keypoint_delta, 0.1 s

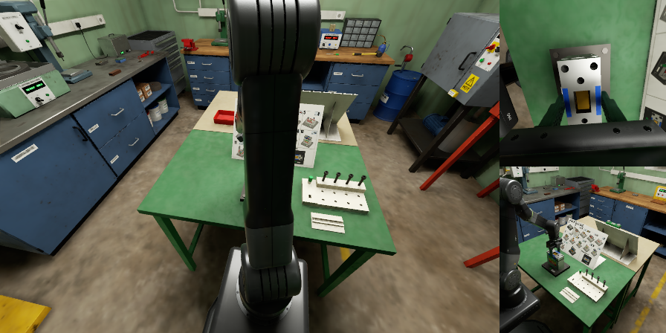R 55 544 533, 1 100 0, 17 0 99, 58. Base. Camera 1538, 0 70 71, 100 0 0

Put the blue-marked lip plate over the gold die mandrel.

R500505501500499509497500489
